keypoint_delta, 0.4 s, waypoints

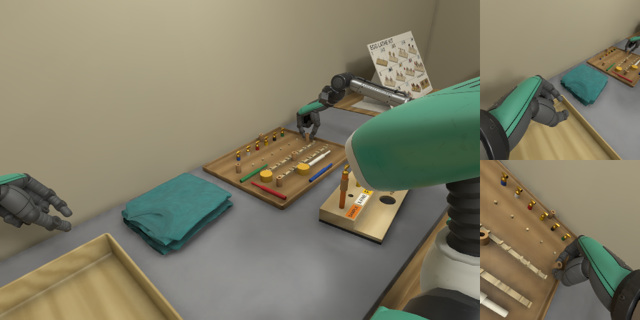R 204 459 993, 0 100 0, -80 0 60, 3, tips 15 32 124, 16 57 125, 7 44 71, -9 40 63, -21 39 57. L -306 299 390, 53 82 23, 39 1 -92, 11, tips 15 -28 125, 15 -65 125, 6 -44 74, -10 -40 66, -22 -39 60. Base. Camera 489, -3 48 88, 100 7 0

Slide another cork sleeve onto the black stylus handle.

R517468482498500504504500498t501512496i502488496m500500496r500500496l500500497 L500500500499499504502499495t500500500i500500501m500500500r500500500l500500500 B500500500
